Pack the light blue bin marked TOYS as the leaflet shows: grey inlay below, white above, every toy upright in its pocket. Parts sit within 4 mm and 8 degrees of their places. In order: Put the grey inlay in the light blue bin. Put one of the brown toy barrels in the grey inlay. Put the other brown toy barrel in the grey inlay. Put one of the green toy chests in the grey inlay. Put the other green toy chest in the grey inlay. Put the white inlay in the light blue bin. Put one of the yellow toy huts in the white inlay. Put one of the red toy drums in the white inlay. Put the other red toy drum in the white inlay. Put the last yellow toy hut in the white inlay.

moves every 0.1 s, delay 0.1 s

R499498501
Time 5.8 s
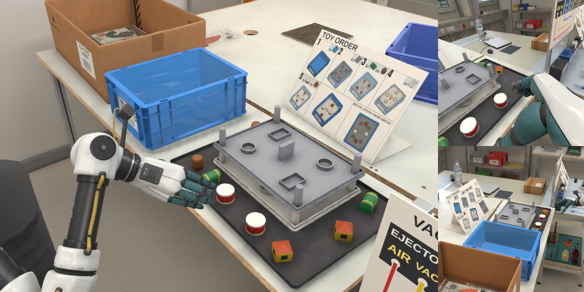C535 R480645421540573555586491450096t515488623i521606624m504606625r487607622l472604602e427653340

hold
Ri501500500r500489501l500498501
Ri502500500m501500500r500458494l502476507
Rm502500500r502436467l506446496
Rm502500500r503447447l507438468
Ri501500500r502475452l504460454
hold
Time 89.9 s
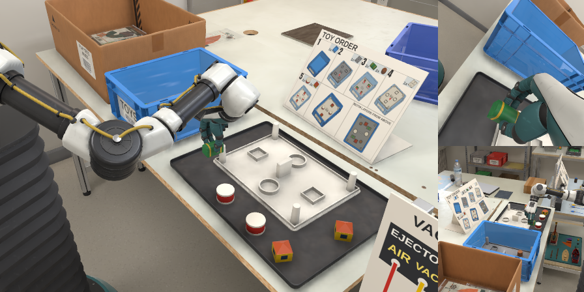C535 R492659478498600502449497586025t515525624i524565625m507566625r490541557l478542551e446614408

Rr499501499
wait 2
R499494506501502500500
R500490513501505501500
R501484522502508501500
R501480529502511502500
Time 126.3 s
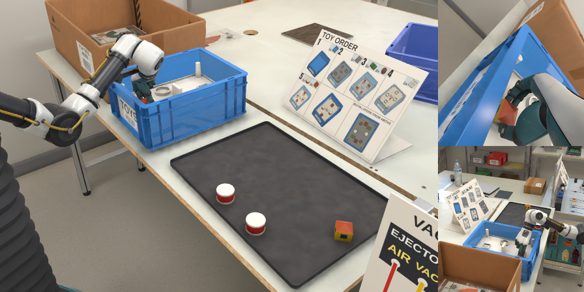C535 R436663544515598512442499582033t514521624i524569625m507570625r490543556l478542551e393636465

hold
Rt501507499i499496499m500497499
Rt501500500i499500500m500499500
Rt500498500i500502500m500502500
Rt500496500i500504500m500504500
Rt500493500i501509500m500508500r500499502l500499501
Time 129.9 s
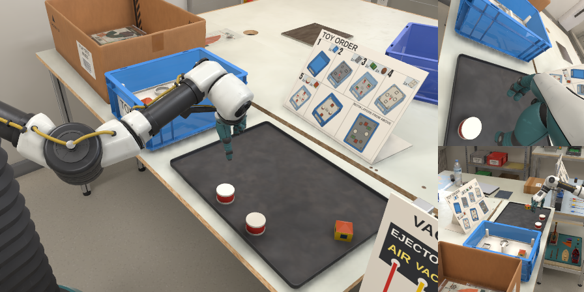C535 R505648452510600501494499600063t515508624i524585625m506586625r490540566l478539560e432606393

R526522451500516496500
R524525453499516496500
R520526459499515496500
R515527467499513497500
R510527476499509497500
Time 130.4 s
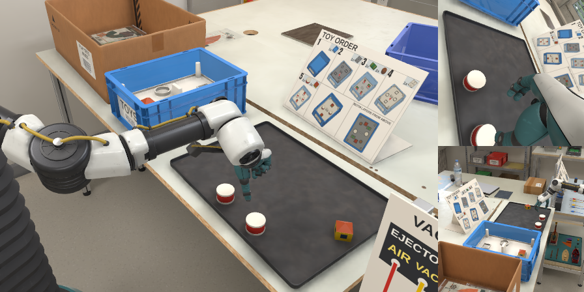C535 R517661430515599498520499598063t515508624i524585625m506586625r490540566l478539560e430603387

R504525487499505498500
R500519495
R498512500499501499500
R497505501
hold
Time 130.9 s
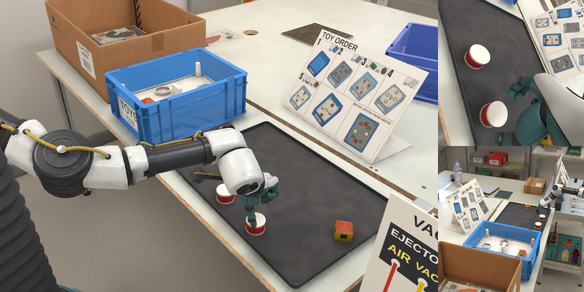C535 R519671425517599496526500596063t515508624i524585625m506586625r490540566l478539560e429608390

hold
hold
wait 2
R497497501
hold
hold
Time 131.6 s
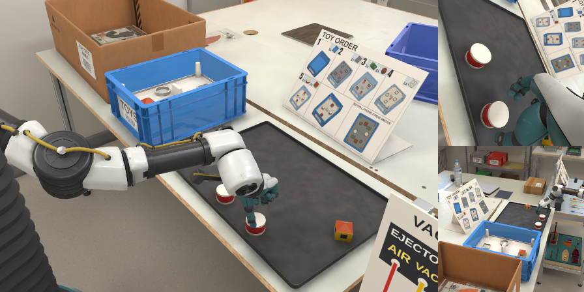C535 R519671425517598495526500596063t515508624i524585625m506586625r490540566l478539560e429608390

hold
R497502500
R497506500
R497511500
R497513501
R497513501
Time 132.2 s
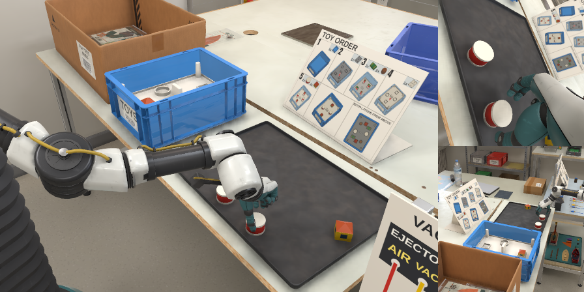C535 R519675425517598496527500596063t515508624i524585625m506586625r490540566l478539560e429609391

R497509500
R497504500
R497500500
hold
Rt500506500i500495500m500495500
hold
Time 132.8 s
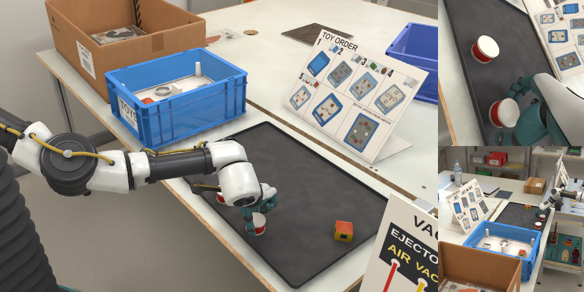C535 R519679425517598495526500596063t515508624i524585625m506586625r490540566l478539560e429612395

Ri500495500m500495500
Rt500505500i500495500m500495500
Ri500495500m500495500
Rt500504500i500495500m500495500
Rt500504500i500495500m500495500
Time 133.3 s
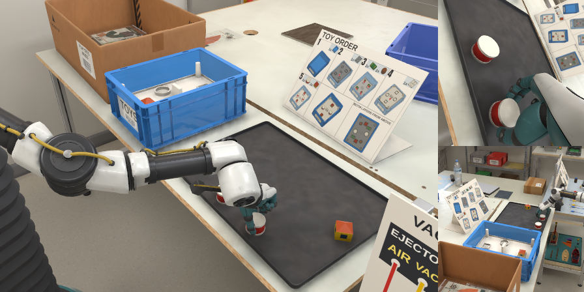C535 R519679425517598495526500596046t515516624i524577625m506577625r490540566l478539560e429612395

Rt500504500i500495500m500495500
Rt500499500i500498500m500495500
Rt500504500m500499500
Rt501510499i499497500m500498499r500500498l501501498
Rt501515497i499495499m500497498r500500497
R497496500t501513498m500495498l501500497
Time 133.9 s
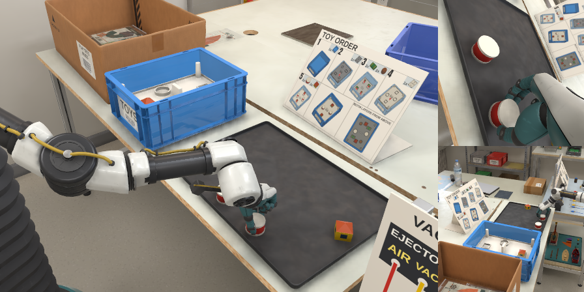C535 R519679425517598495526500596041t515519624i524574626m506575625r490540564l479539558e429612395

R497493500t500513497i499492498m500492498r500500497l501500497
R497488501t500512498r500500497
R498479501l500500498
R497472502t501513498r500500497l500500498
R495467508501498501500
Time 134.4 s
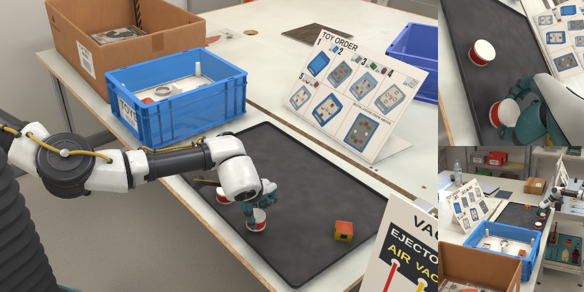C535 R519673425517598495527500596040t515519624i524574625m506573625r490540560l479539555e429609390

R493466516502497502500m500494499r500501497l500501498
R492469521502497502500
R492476522502497502500
R493483518502497502500r499501498l500501498
R494489514
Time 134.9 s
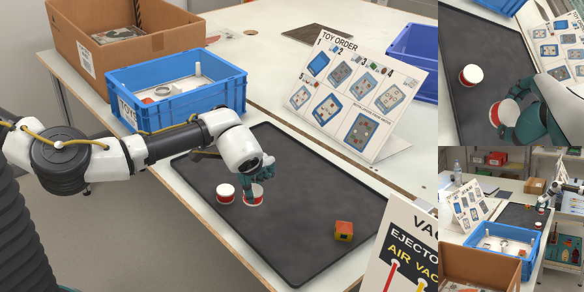C535 R517661433515599499522498598040t515519624i524574625m506574625r490541558l479540553e430604388

R496493508
Rr500502499l500501499
R497497500
hold
R498497499500500500500
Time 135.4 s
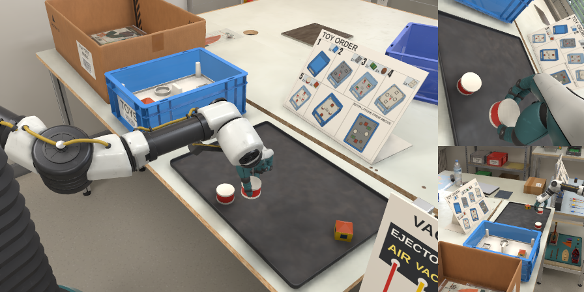C535 R516659436514599500521497598040t515519624i524574625m506574625r490543556l478542551e430605389

R498498500
hold
hold
hold
R495494505501499501500
R493489511502498501500
